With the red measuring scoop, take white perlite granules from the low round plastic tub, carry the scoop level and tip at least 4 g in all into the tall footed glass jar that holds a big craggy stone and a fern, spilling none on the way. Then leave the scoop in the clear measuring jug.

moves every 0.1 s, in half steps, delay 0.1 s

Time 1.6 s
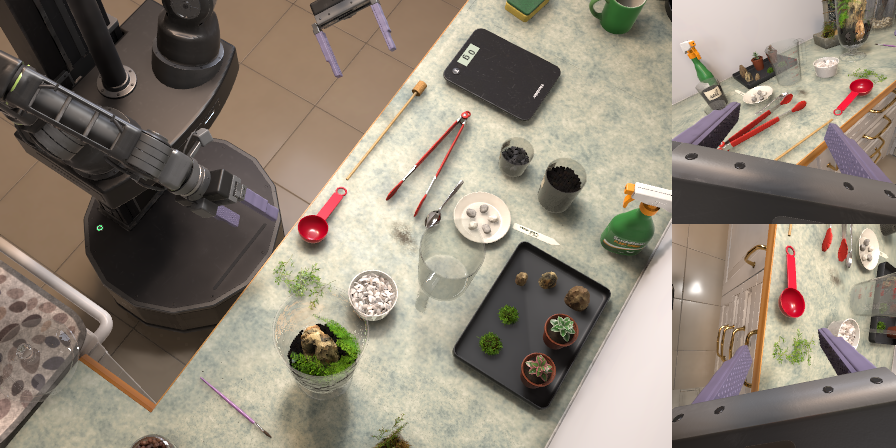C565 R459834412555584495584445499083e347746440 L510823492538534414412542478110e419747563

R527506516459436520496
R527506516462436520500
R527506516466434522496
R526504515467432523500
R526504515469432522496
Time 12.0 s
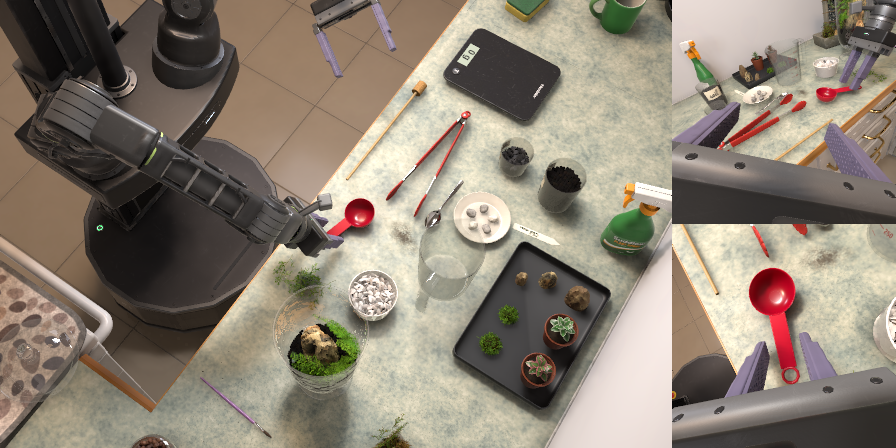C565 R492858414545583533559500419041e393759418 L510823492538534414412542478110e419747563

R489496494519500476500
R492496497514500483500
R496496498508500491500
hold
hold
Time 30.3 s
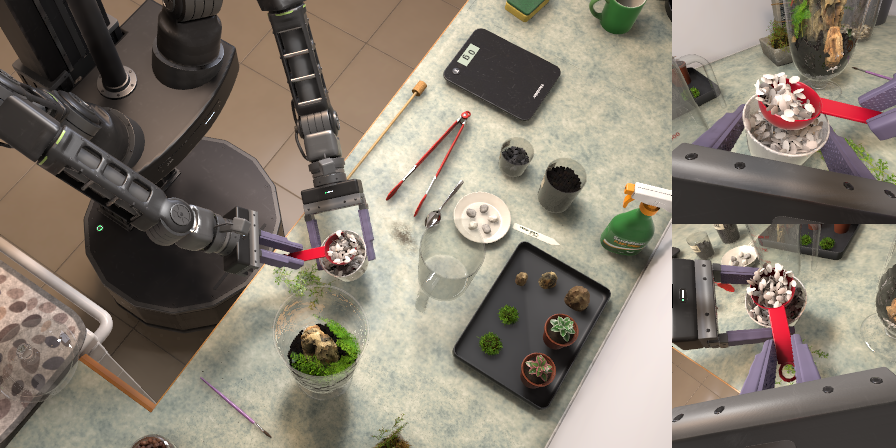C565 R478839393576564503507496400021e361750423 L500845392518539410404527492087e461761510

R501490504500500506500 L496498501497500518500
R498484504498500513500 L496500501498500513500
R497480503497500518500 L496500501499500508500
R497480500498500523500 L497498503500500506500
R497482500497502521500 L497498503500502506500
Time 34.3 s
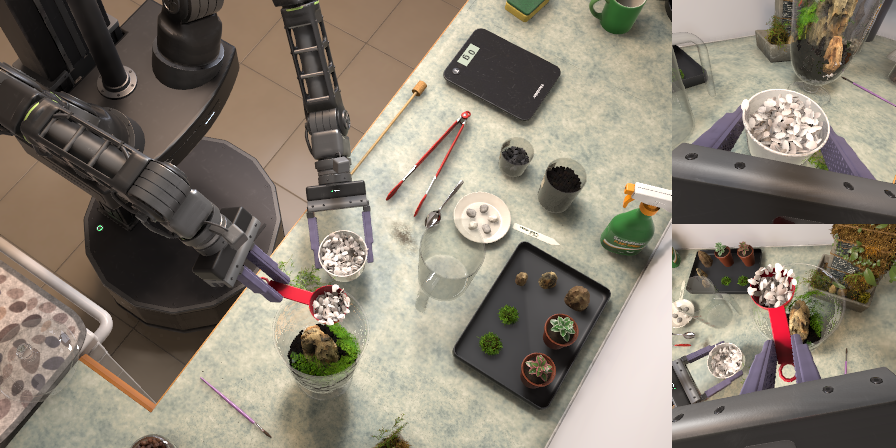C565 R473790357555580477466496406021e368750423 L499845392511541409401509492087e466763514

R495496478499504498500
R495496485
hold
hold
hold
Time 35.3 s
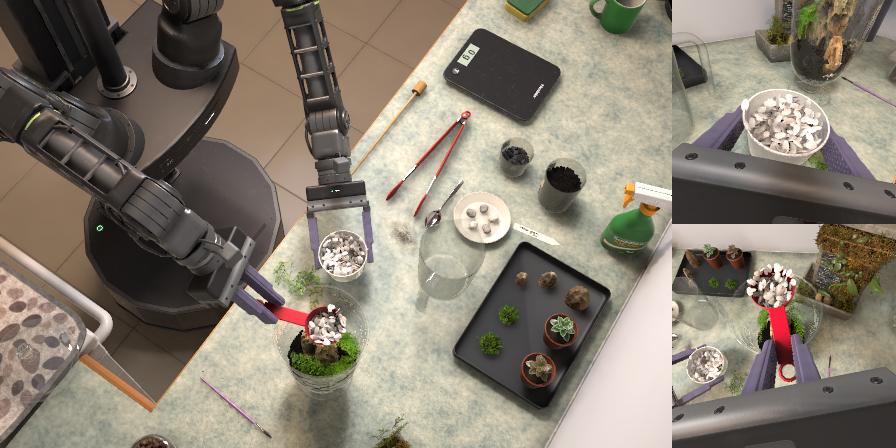C565 R471790349555579473470489405021e369751421 L499845391511541409401509492087e466763514

R496498477471468506500
R496496474468464506500
R496496474466464506500
R499494474466464506500
R500492476466466506500
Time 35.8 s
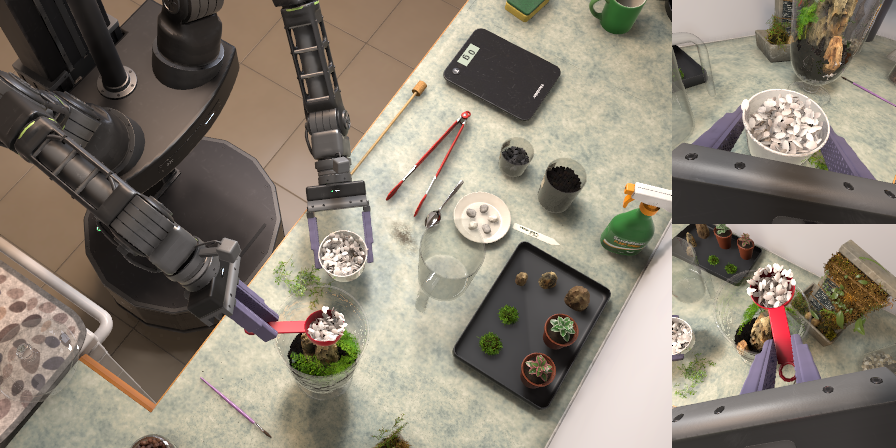C565 R470790342559575470502462408021e368751420 L499845391511541409401509492087e466763514

R505492478463468506500
R504490480461468504500
R505488485461472504500
R505486488459474504500
R508486491457474502500
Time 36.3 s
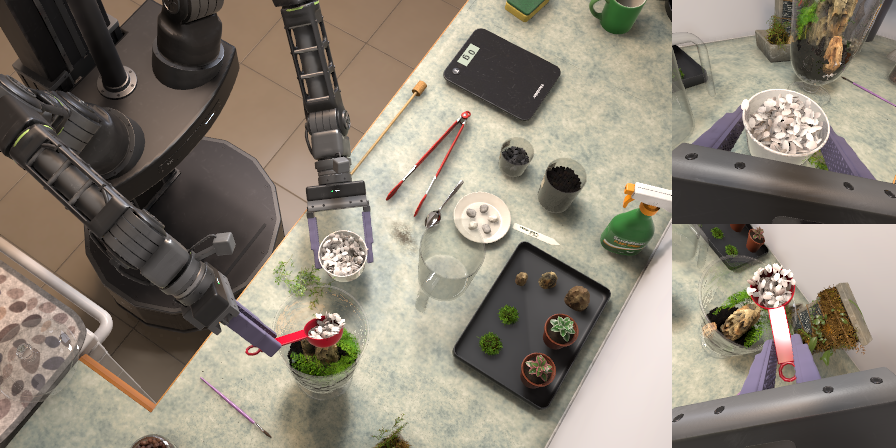C565 R471788336565567464530434431021e367752419 L499845391511541409401509492087e466763514

R506486492456476501500
R506486492456476501500
R507484496457476502500
R507484496457478502500
R507482499456478501500
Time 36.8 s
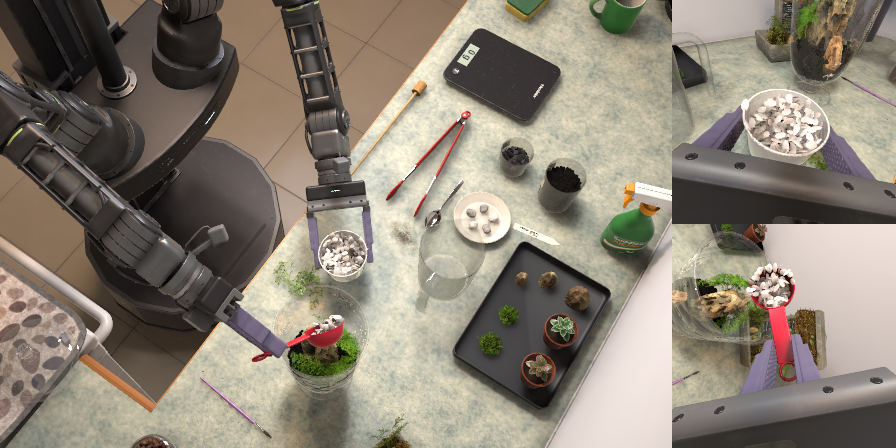C565 R473785333573552456544415472021e362751422 L499845391511541409401509492087e466763514

R507482505453478501500
R507484508453480501500
R505486509463486500500
R502490509473490499500
R501490510476492500500
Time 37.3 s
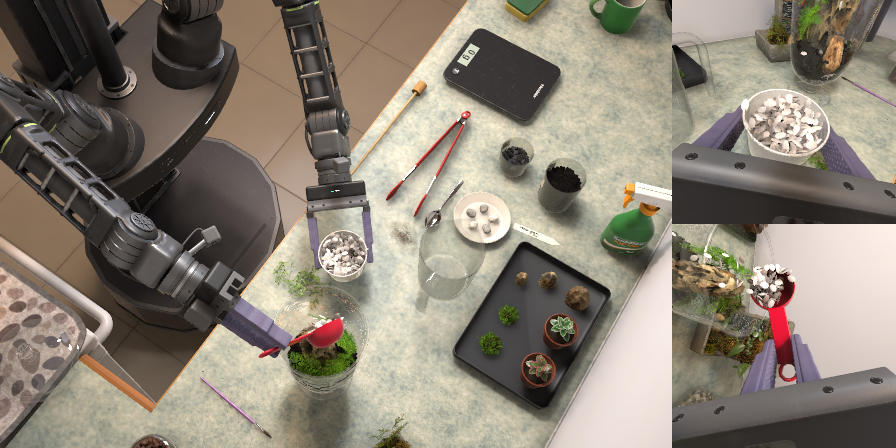C565 R476781333581533451547414518021e358750424 L499845391511541409401509492087e466763514

R501490510476494500500
R501490510477496498500
R501492510480496499500
R499494511482496500500
R499494511482496500500
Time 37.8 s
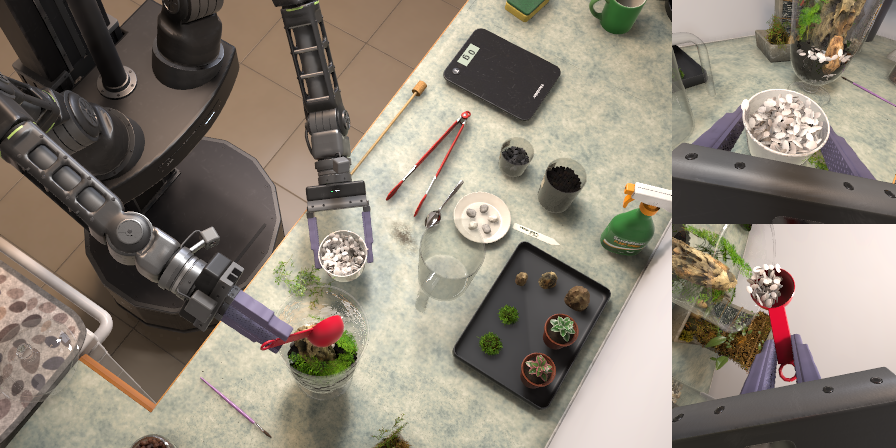C565 R476779335583524450546418536021e356750425 L499845391511541409401509492087e466763514

R499492508480496499500
R499492508480496499500
R498492510482498500500
R498490513475498498500
R500490521463496497500
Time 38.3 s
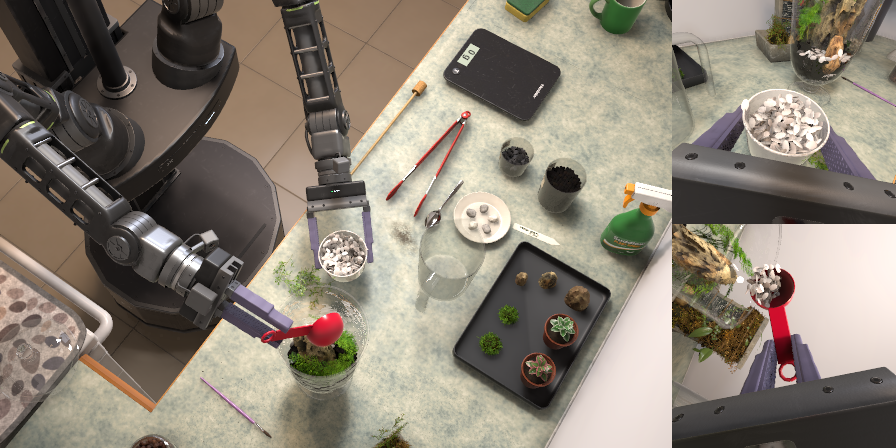C565 R476778337585515449544426551021e356749426 L499845391511541409401509492087e466763514

R498490525452496496500
R495492528446498499500
R495494531446500499500
R496494530451500498500
R497498527459502498500
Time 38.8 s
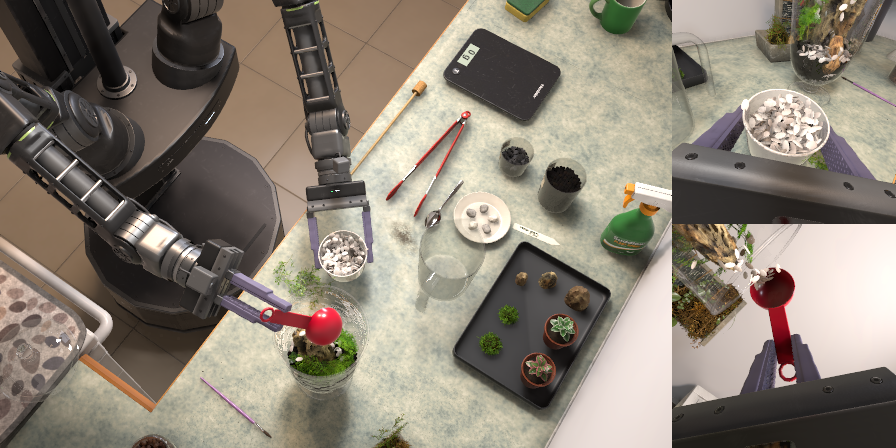C565 R475776344586490450542457580021e356749426 L499845392511541409401509492087e466763514

R497500521470502499500
R497498515480502499500
hold
R498498504497500500500
hold
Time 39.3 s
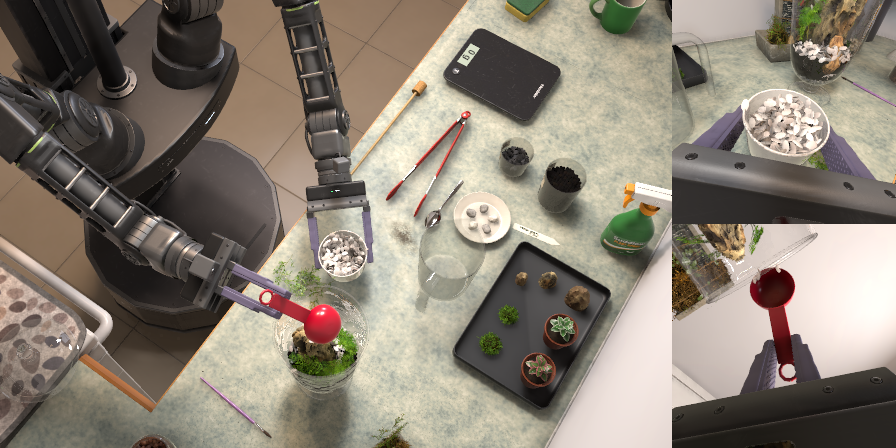C565 R475777348585480451543474586021e356750424 L499845391511541409401509492087e466763514

hold
hold
hold
hold
hold
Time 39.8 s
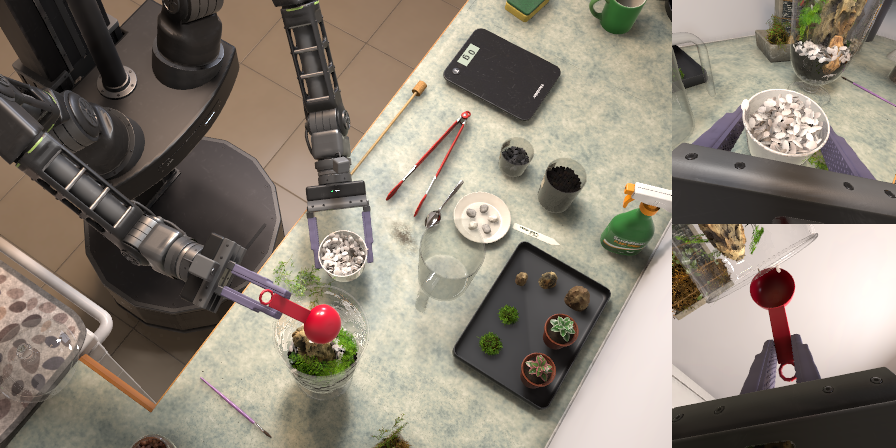C565 R475777348585480452543475587021e356750424 L499845391511541409401509492087e466763514

hold
hold
hold
hold
hold
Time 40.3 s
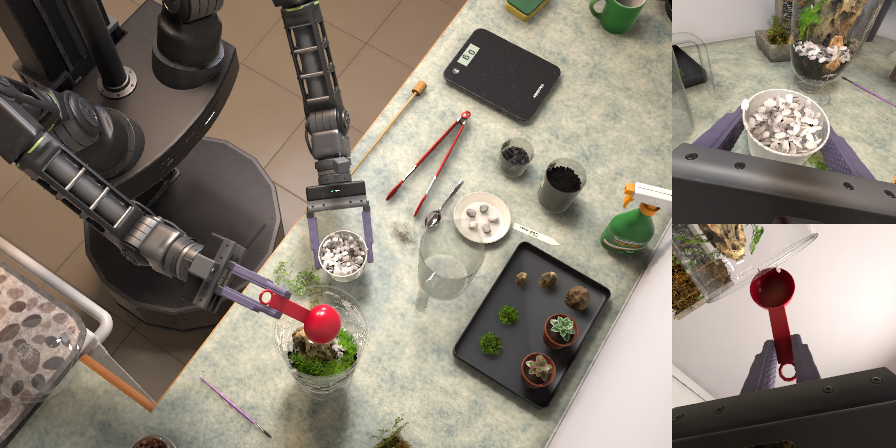C565 R475777348585480452543474586021e356750424 L499845391511541409401509492087e466763514

hold
hold
hold
hold
hold
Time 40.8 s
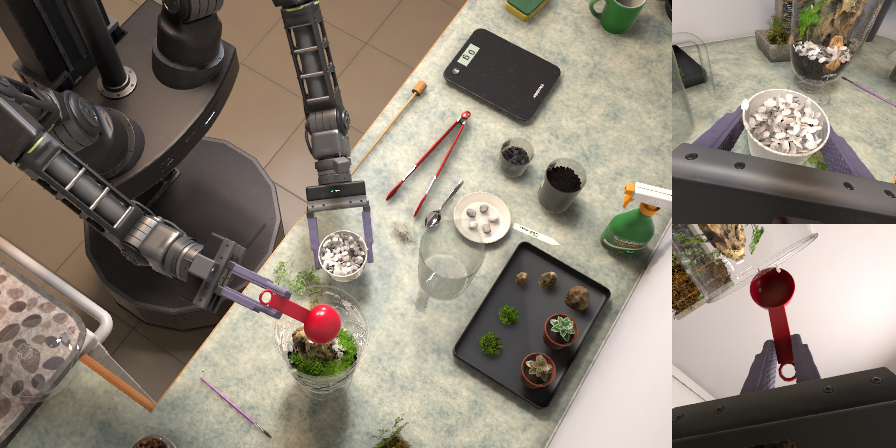C565 R475777348585480452543474586021e356750424 L499845391511541409401509492087e466763514

hold
hold
hold
hold
hold
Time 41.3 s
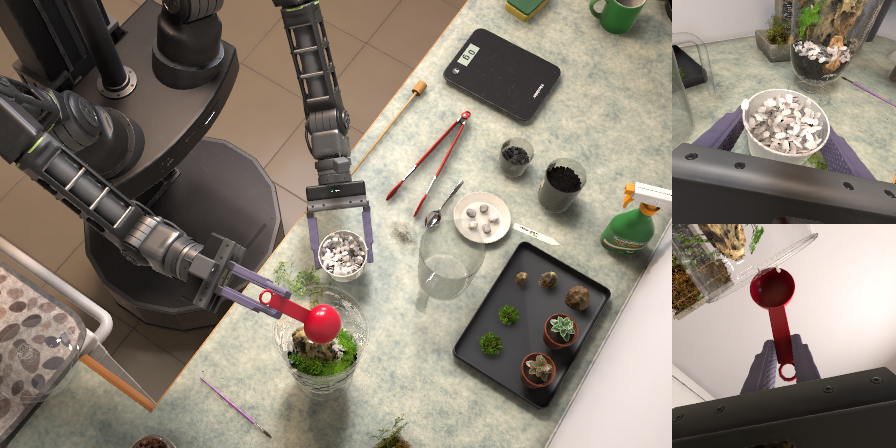C565 R475777348585480452543474586021e356750424 L499845391511541409401509492087e466763514

hold
hold
hold
hold
hold
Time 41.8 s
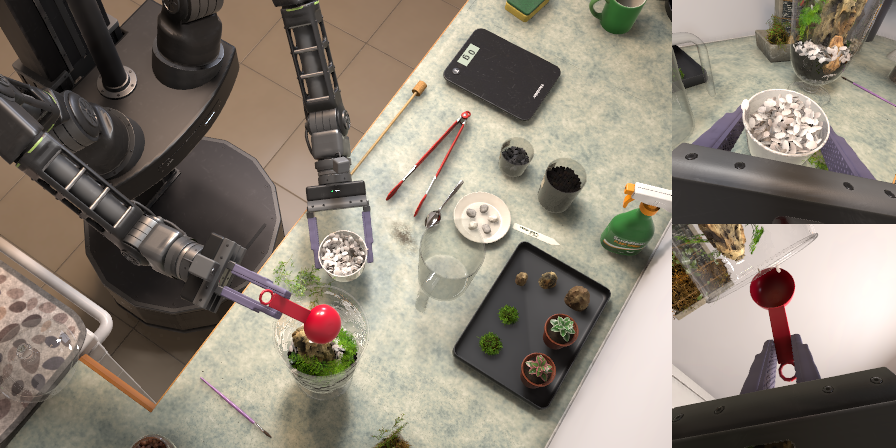C565 R475777348585480452543474586021e356750424 L499845391511541409401509492087e466763514

hold
hold
hold
hold
hold
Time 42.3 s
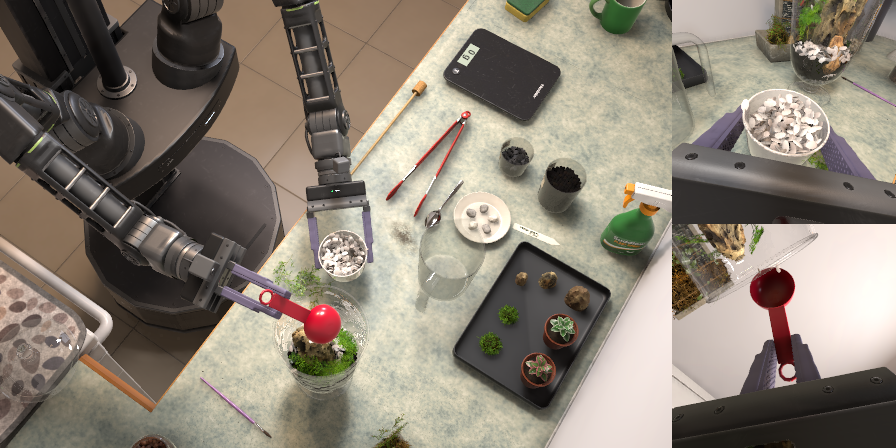C565 R475777348585480452543474586021e356750424 L499845391511541409401509492087e466763514

hold
hold
hold
hold
hold
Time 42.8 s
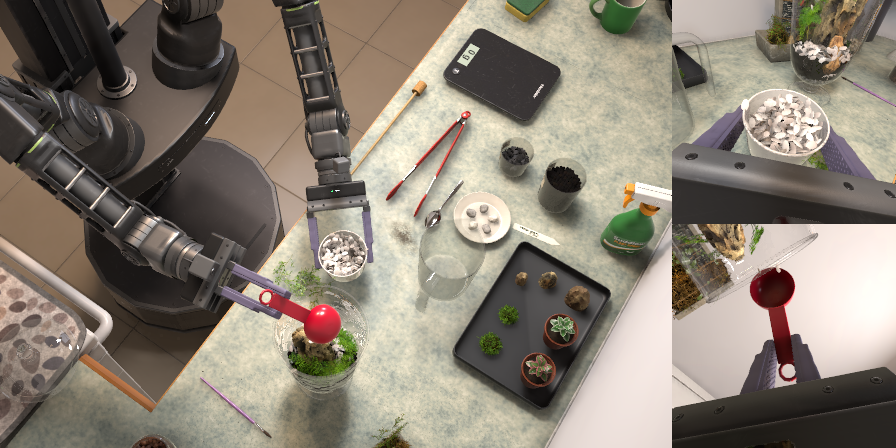C565 R475777348585480452543474586021e356750424 L499845391511541409401509492087e466763514

hold
hold
hold
hold
hold
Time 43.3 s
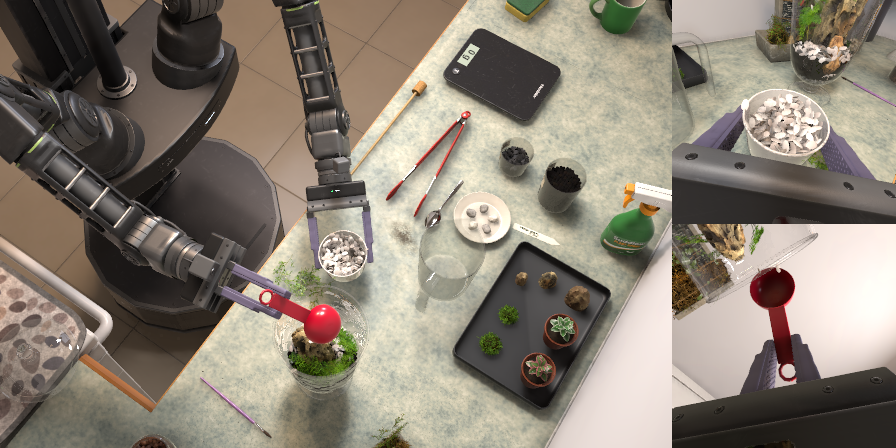C565 R475777348585480452543474586021e356750424 L499845391511541409401509492087e466763514

hold
hold
hold
hold
hold
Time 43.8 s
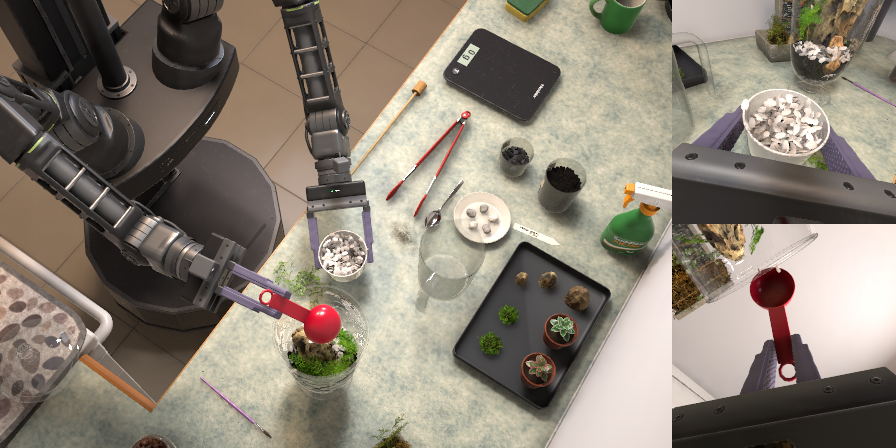C565 R475777348585480452543474586021e356750424 L499845391511541409401509492087e466763514

hold
hold
hold
hold
hold
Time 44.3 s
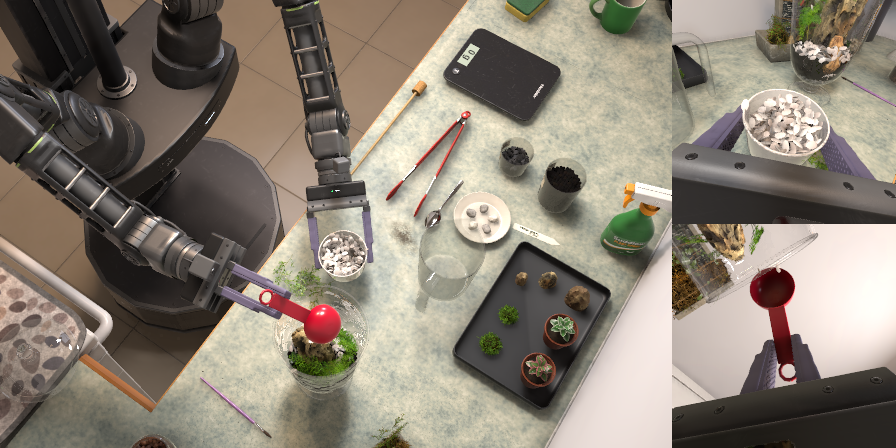C565 R475777348585480452543474586021e356750424 L499845391511541409401509492087e466763514

hold
hold
hold
hold
hold
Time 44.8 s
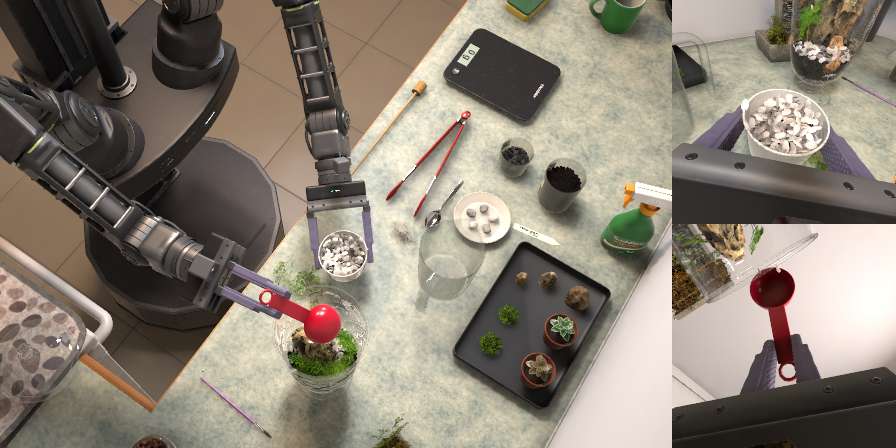C565 R475777348585480452543474586021e356750424 L499845391511541409401509492087e466763514

hold
R500496497510500499500
R501494489524500500500
R501492480540502500500
R499494474551502501500
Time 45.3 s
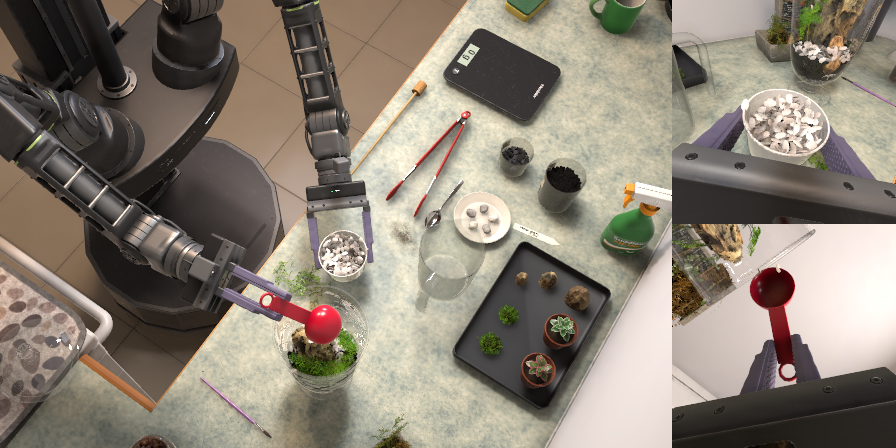C565 R475776346585484450543467584021e356749425 L499845391511541409401509492087e466763514

R501496473557502501500
R501498473558502500500
R499500477549502502500
R497500484533504501500
R498500491521504500500
